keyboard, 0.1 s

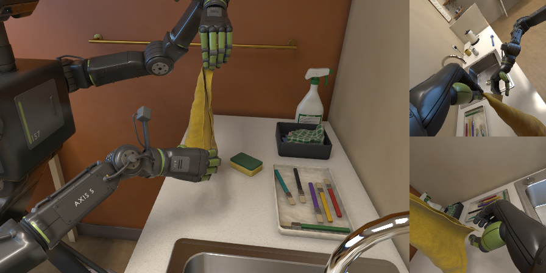R -2 388 664, 29 37 88, 95 0 -32, 25, tips 15 28 124, 21 67 125, 4 67 125, -13 68 122, -27 70 109. L 7 186 748, -3 98 -21, 1 21 98, 0, tips 10 -43 125, 17 -49 125, 3 -50 126, -12 -47 121, -28 -49 109. Base. Camera 1483, 0 46 89, 100 0 0

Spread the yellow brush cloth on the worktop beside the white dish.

R> d1 w5
